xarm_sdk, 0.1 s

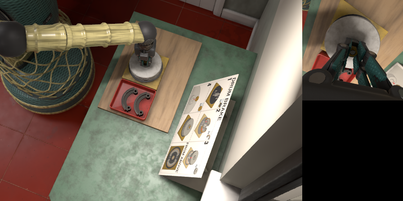R 697 38 122, 0 1 -100, 90 43 1, 15. Camera 1115 -612 1766, -17 29 -94, 85 53 1
arm.set_servo_cartesian([697.0, 38.0, 121.8, 179.7, -0.4, 115.2])
arm.set_gripper_position(114)

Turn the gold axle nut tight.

arm.set_servo_cartesian([696.9, 38.7, 122.8, 179.8, 0.0, 114.4])
arm.set_gripper_position(2)
